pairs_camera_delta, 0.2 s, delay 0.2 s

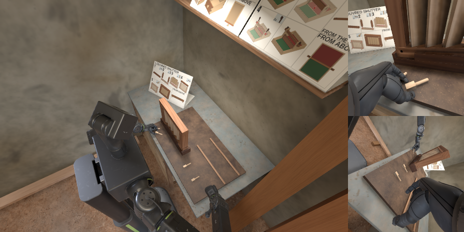R 221 455 1081, 36 47 81, -48 -65 59, 42, tips 12 2 105, 13 77 106, 5 36 62, -9 34 56, -18 33 50. L -145 130 1505, 53 68 51, -40 73 -56, 13, tips 13 -21 104, 13 -57 105, 6 -37 63, -8 -34 56, -17 -33 50. Base. Camera 1278, -5 -62 -78

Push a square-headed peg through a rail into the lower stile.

R: position x=+0 y=+0 z=+0 rotation rx=-0.1 ry=+0.0 rz=+0.0 grip=+1 thumb thumb_x=+0 thumb_y=+0 thumb_z=+0 index index_x=+0 index_y=+0 index_z=+0 middle middle_x=+0 middle_y=+0 middle_z=-1 ring ring_x=+0 ring_y=+0 ring_z=+0 little little_x=+0 little_y=+0 little_z=+0 | L: position x=+1 y=+1 z=+1 rotation rx=+0.0 ry=-0.1 rz=+0.0 grip=-6 thumb thumb_x=-1 thumb_y=-4 thumb_z=+0 index index_x=+0 index_y=+5 index_z=+0 middle middle_x=+0 middle_y=+0 middle_z=-1 ring ring_x=+0 ring_y=+0 ring_z=+0 little little_x=-1 little_y=+0 little_z=+0 | base forward=+0 left=+0 turn_left=+0.0
